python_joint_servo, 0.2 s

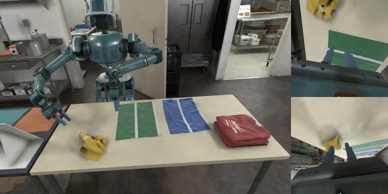R joints 59 45 -62 75 100 -65 -63, 569 -198 910, 17 61 -78, -98 18 -7, 35. L joints 91 27 -95 87 82 -81 -30, 541 108 969, 17 1 -99, -99 0 -17, 35. Torso joints 418. Base. Camera 1327 273 1524, -85 0 -53, 3 100 -5
right.servo_j([1.035, 0.781, -1.084, 1.310, 1.743, -1.137, -1.104])
right.gripper.move(0.035)
left.servo_j([1.588, 0.477, -1.655, 1.511, 1.438, -1.413, -0.521])
left.gripper.move(0.035)
torso.move(0.418)
base.move(0.000, 0.000, 0.000)

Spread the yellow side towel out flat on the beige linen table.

right.servo_j([1.015, 0.737, -1.077, 1.242, 1.769, -1.118, -1.008])
